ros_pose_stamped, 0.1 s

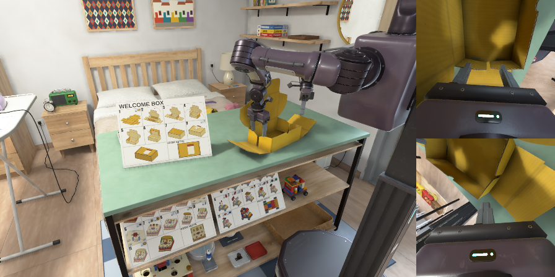R 427 -170 139, -26 38 -89, 54 -71 -46, 0. L 461 119 92, 2 -14 -99, -100 -1 -2, 67. Base. Camera -313 929 613, 75 -49 -45, -55 -83 -2
right_pose: {position: {x: 0.4267, y: -0.1699, z: 0.1386}, orientation: {x: -0.921, y: -0.311, z: 0.065, w: 0.226}}
right_gripper: {position: 0.0000}
left_pose: {position: {x: 0.4614, y: 0.1187, z: 0.0918}, orientation: {x: 0.708, y: -0.702, z: 0.059, w: 0.042}}
left_gripper: {position: 0.0666}
base: {forward: 0.0000, left: 0.0000, turn_left: 0.000}

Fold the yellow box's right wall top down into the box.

right_pose: {position: {x: 0.4421, y: -0.2182, z: 0.1392}, orientation: {x: -0.944, y: -0.203, z: 0.045, w: 0.257}}
left_pose: {position: {x: 0.4604, y: 0.1196, z: 0.0801}, orientation: {x: 0.708, y: -0.702, z: 0.051, w: 0.050}}
left_gripper: {position: 0.0680}
base: {forward: -0.0001, left: 0.0000, turn_left: 0.000}
